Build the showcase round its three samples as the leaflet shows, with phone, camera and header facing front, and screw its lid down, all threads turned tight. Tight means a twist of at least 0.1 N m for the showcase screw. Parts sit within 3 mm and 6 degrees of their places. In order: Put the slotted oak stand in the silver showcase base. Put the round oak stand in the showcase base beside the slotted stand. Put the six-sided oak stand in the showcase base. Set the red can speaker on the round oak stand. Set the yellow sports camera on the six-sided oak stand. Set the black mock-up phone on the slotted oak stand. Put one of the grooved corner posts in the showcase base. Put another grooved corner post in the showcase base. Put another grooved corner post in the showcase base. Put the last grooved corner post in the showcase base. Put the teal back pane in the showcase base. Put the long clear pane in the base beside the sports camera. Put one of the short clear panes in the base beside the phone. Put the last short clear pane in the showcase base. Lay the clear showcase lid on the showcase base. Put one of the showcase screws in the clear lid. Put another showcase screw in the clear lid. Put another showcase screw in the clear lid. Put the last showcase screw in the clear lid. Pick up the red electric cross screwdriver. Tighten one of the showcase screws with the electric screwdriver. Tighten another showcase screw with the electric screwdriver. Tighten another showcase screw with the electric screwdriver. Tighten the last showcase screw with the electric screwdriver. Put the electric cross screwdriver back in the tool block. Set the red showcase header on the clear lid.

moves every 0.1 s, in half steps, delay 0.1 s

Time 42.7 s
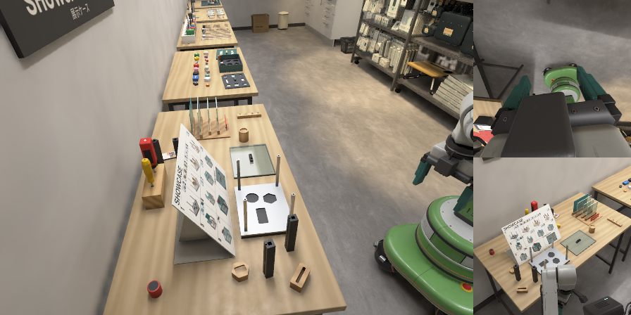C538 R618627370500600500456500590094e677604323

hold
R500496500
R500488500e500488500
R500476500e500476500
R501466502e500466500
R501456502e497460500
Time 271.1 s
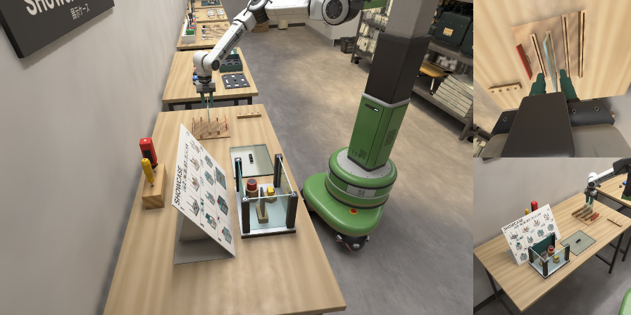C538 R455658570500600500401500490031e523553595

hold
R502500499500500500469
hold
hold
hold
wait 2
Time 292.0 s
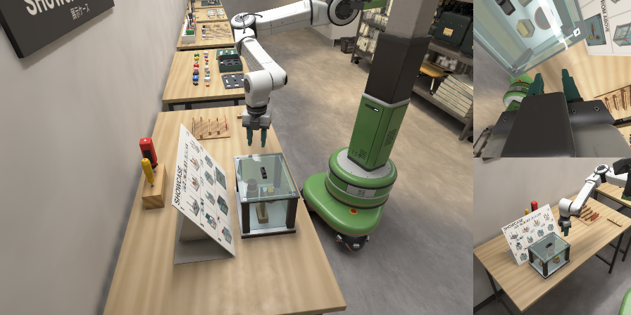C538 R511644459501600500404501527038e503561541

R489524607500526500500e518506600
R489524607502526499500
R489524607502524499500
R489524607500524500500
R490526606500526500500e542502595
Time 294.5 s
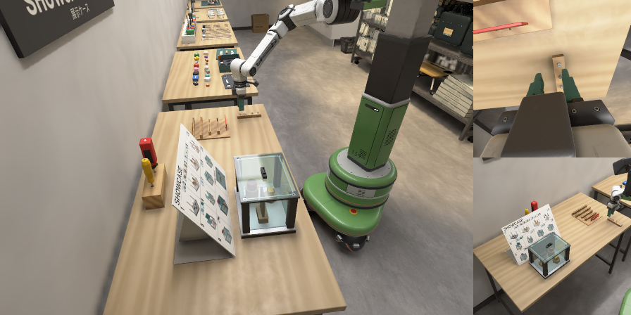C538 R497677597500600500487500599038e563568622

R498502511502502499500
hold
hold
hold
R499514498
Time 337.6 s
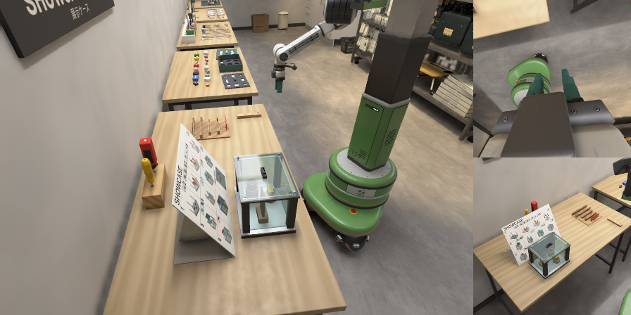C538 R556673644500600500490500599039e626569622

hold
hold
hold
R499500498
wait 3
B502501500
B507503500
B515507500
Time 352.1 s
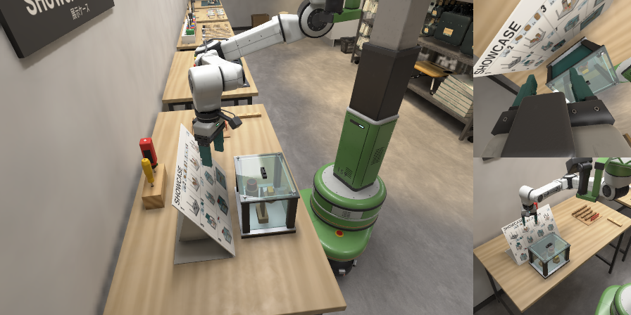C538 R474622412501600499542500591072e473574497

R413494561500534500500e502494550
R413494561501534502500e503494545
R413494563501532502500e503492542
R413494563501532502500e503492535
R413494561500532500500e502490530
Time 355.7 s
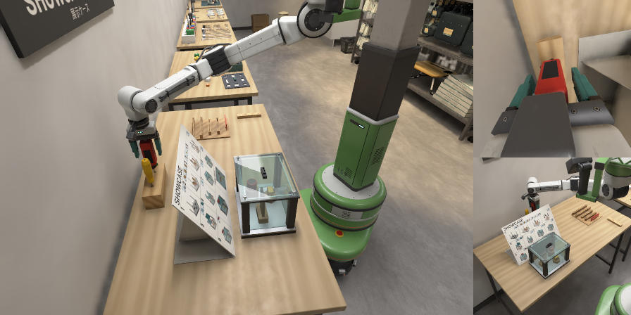C538 R407654459500600501599500514075e476582508

R500498500500500500460
R500500500500500500460
R500500500500500500460
R500500500500500500460
R500498500500500500460
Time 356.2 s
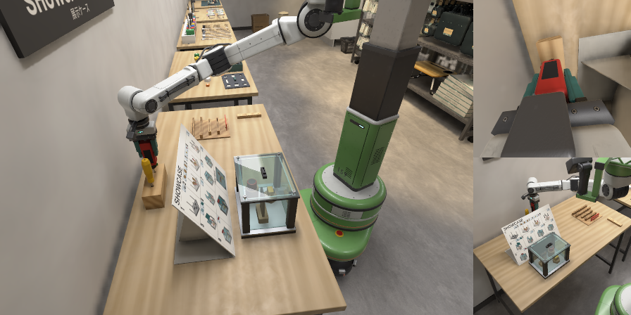C538 R407654460500600501599500514046e476582509

R500498500500500500490
R500498500500500500490
R500498500500500500490
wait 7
R501498502
hold
hold
R501472502
R501446502e490474517
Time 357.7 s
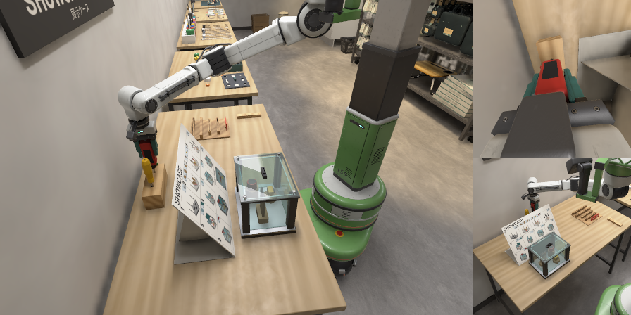C538 R407654460500600500599500514046e477582509

R500420500e489462523
R502410499e490460520
R500420500e492466516
R500444500e494476509
R502472499e498490504
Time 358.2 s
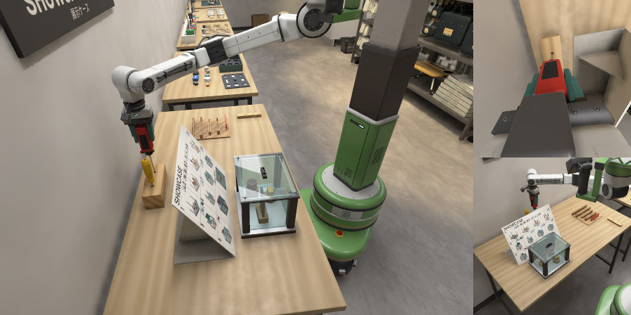C538 R407635460500600501599500514046e474574514

R500488500e500496500
Re500498500
hold
hold
Re495476506
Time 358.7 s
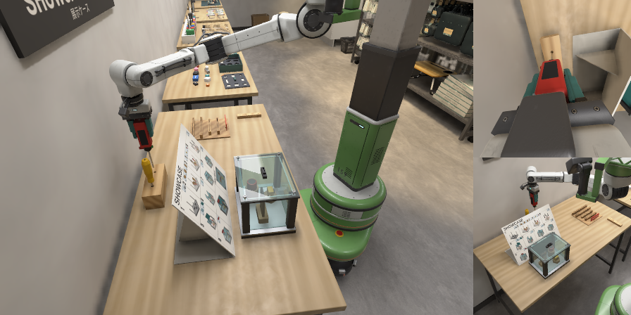C538 R407632460500600501599500514046e474573514

Re490454510
Re487440509
Re490444507
Re491444501
Re489440495
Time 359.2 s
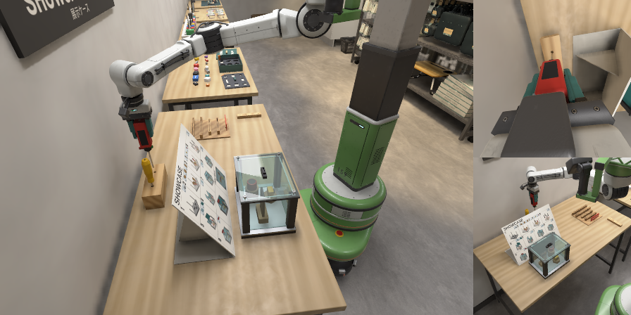C538 R407632460500600501599500514046e472562516

Re494446495
hold
hold
hold
hold
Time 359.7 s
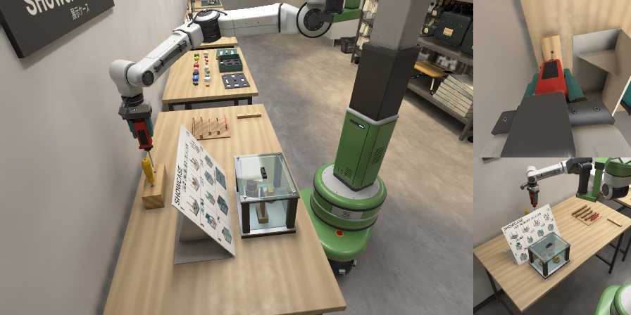C538 R407632460500600501599500514046e470553515

hold
R500486500
R500476500
R500472500
R501476502
hold
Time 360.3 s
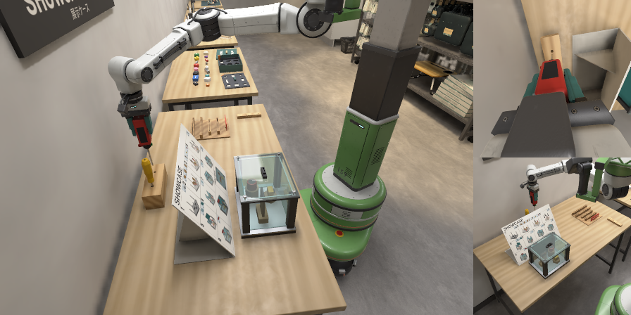C538 R407629460500600500599500514046e470551515

R500494500
hold
hold
hold
B494497500
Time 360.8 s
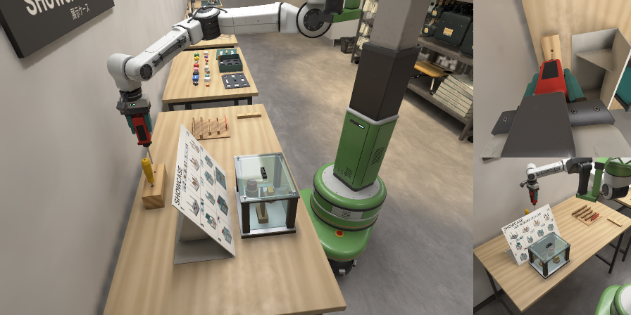C538 R407627460500600501599500514046e470550515

B484493500
B473488500
B464483500
B456480500
B451478500
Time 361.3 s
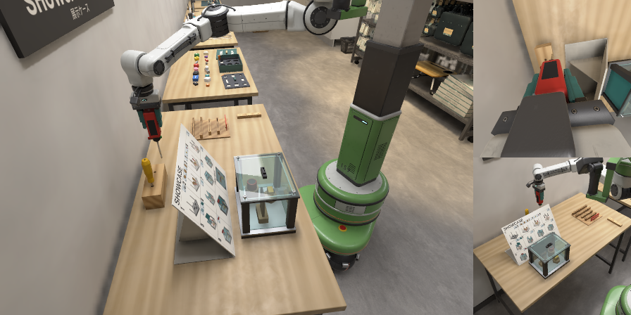C538 R416627471500600501599500514046e478550525

B449477500
B450477500
B453479500
B459482500
B467485500
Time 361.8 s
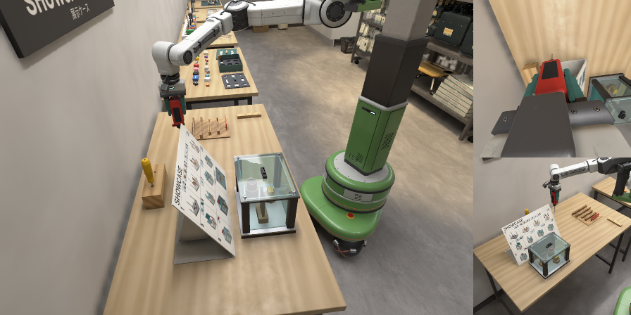C538 R435627494500600500599500514046e496550547

B477489500
B488494500
hold
hold
hold
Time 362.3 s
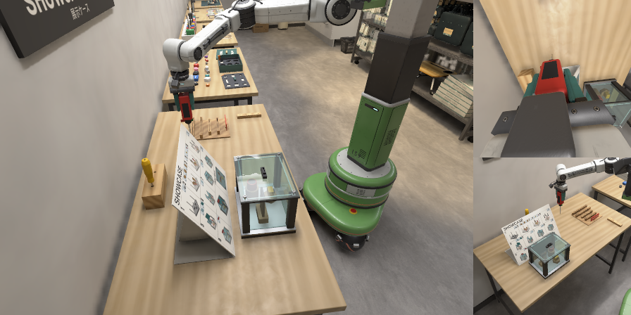C538 R441627501500600500599500514046e504550557

hold
R515490484500496500500
R533480467500492500500
R550470446500486500500
R561466434500484500500e497474492
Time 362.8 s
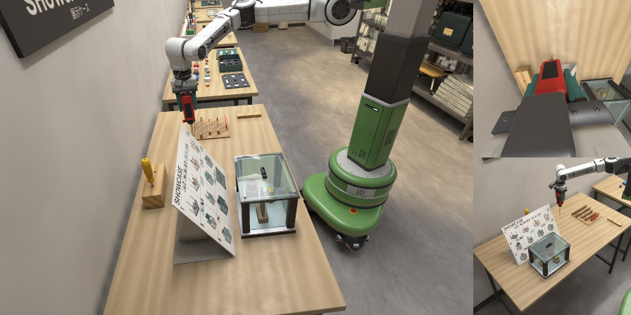C538 R445625496500600501598500518046e504549557

R569462425500482500500e495472484
R572460426500482500500e495472476
R569458425500482500500e497476475
R569464425499482498500e495478466
R568460423500482500500
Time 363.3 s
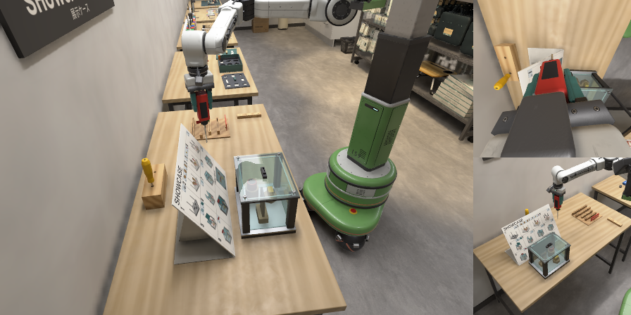C538 R463615476499600501594500534046e503543552

R571462424500482500500
R572462426500480500500
R569460425500482500500e500476453
R569460425500482500500e502472444
R568464426499482498500e503480446
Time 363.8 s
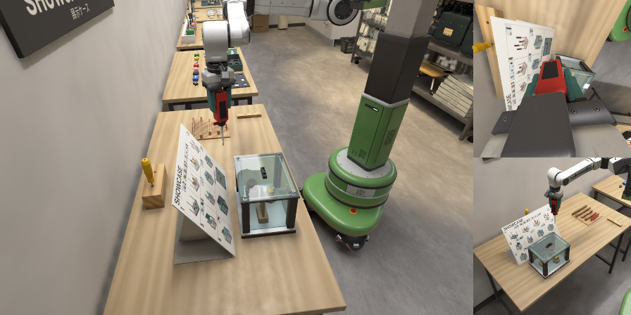C538 R482606456499600501587501549046e502538540

R557476439499484498500e503490453
R542490455500486500500e503498463
R526508474500488500500e501506474
R513520488500492500500e500512490
R505518496e499512496
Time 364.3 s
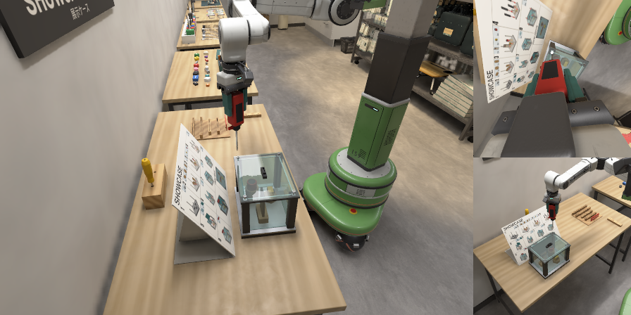C538 R493603443500600500579500561046e503535529

R502510499498498501500e499508498
hold
hold
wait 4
R500500500
R498506501502500499500
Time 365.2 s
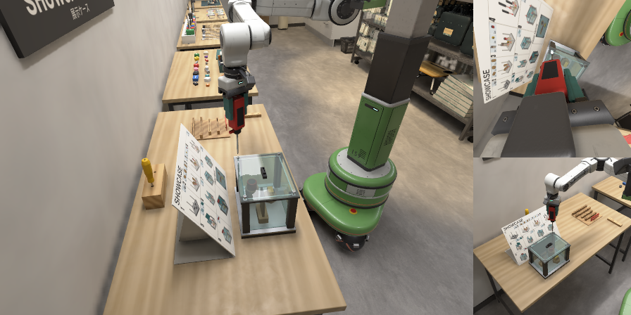C538 R494606443499600500579501562046e502537528

R498510501
R500510500
R502510499
R500512500
R500512500
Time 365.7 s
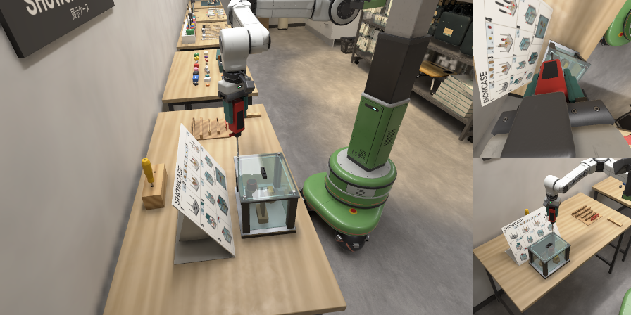C538 R493609443500600500579500562046e502539528

R501512502
R501514502
hold
R501512502
hold
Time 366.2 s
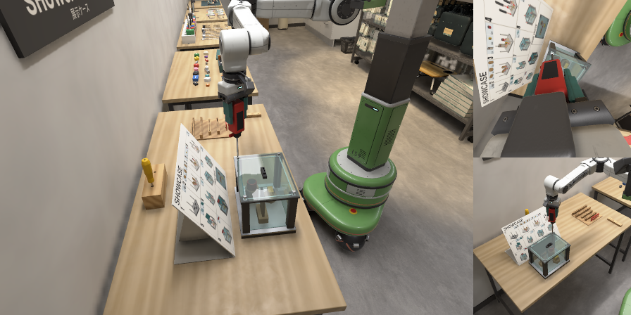C538 R493609443500600500579500562046e502540528

hold
R501512502
hold
R501512502
hold
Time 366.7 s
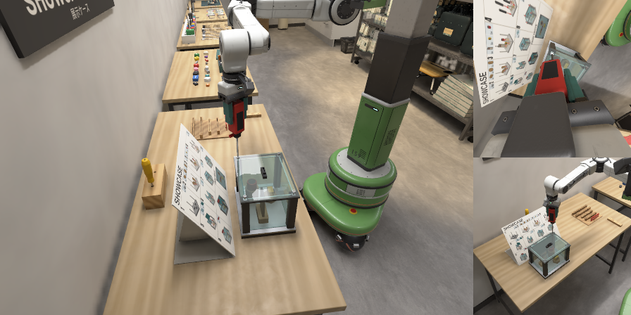C538 R493610443500600500579500562046e502540528

R501512502
hold
R501512502
R501514502
hold
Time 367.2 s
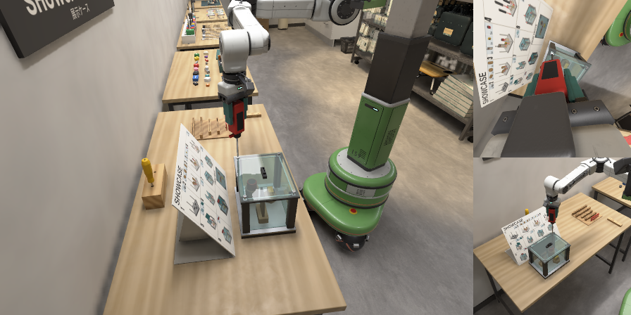C538 R493610443500600500579500562046e502540528

R501512502
hold
R501512502
hold
R501512502
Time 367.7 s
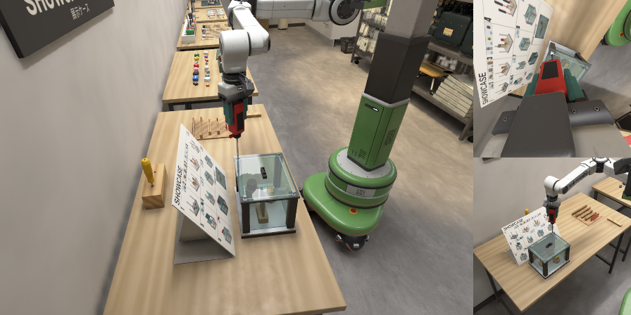C538 R493610443500600500579500562046e502540528

hold
R501514502
hold
hold
hold
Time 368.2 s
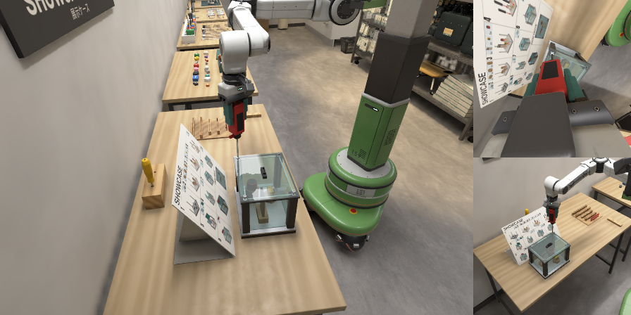C538 R493611443500600500579500562046e502541528

hold
R501512502
hold
hold
hold
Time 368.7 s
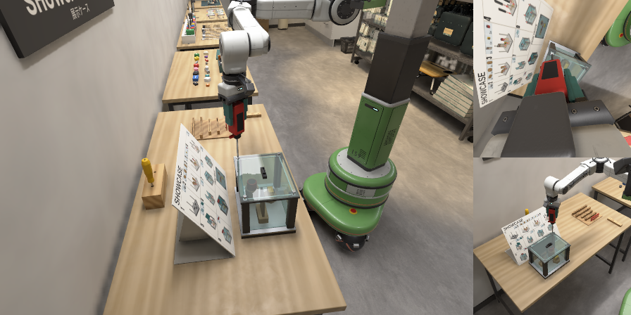C538 R493611443500600500578500563046e502541528

hold
R501514502
hold
R501512502
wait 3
R501500502500502500500
R501488502
